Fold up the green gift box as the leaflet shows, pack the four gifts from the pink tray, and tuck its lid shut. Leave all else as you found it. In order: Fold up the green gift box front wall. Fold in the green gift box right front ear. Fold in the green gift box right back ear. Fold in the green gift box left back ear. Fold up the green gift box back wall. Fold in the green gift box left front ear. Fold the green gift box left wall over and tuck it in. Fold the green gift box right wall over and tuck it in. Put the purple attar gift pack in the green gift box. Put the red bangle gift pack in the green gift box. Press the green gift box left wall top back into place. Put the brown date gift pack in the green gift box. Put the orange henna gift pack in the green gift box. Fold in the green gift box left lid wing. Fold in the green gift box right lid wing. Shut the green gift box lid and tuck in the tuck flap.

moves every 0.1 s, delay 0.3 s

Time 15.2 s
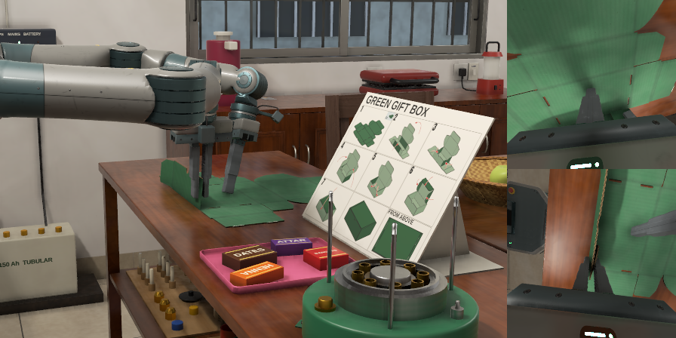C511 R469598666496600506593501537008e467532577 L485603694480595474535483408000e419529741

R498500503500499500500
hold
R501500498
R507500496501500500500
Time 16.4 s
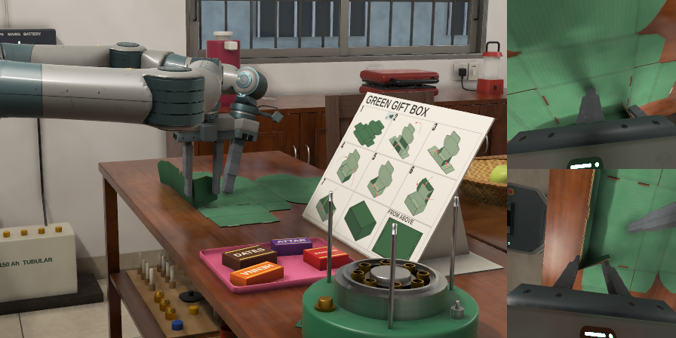C511 R473595661496599512593499537059e466531568 L485603694479594474535483408000e419529741

R536483479498533505481 L498515497510496481500
R551497479497546509500 L498515497512495477500e484481528
R561505482496555510465 L498514498514496475500e487480522
R566515491495561508500 L498513498515497475500e490478514
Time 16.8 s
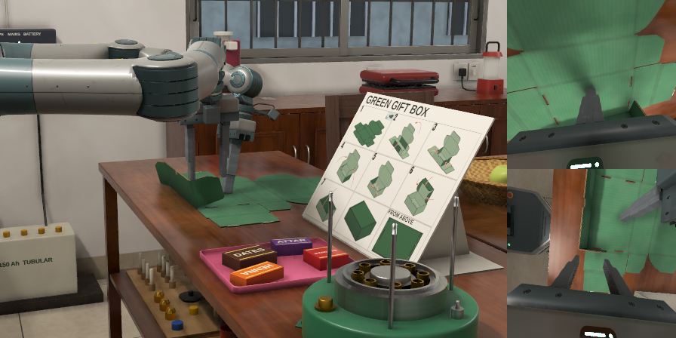C511 R479583652499599514598498520055e464525560 L485604694492598482536485408000e416526747

R566522500493563505492 L497512498515498474500e495482506
R563528507491561502500 L497512497515498474500e498488501
R559527511491557500496 L497512497515498474500e502492495
R550524511492549500500 L496512497515499475500e506500490
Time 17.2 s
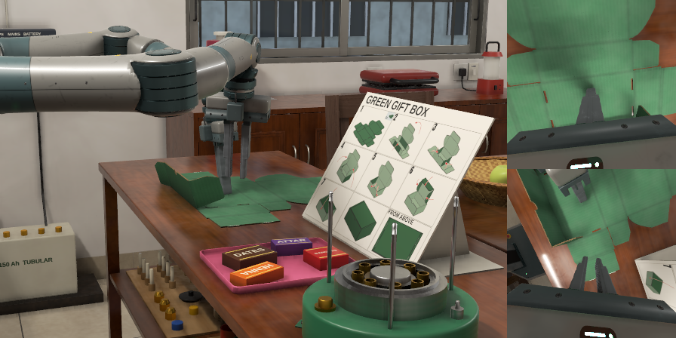C511 R497585648496599512594508466012e465525565 L485604694518598497536491407000e412517753

R541520509493540499494 L496512497515499477500e510505484
R529515507495529499500 L496512497512499481500
R520510505497520499500 L497512497508499487500
R511506503498511499500 L497512497504500493500
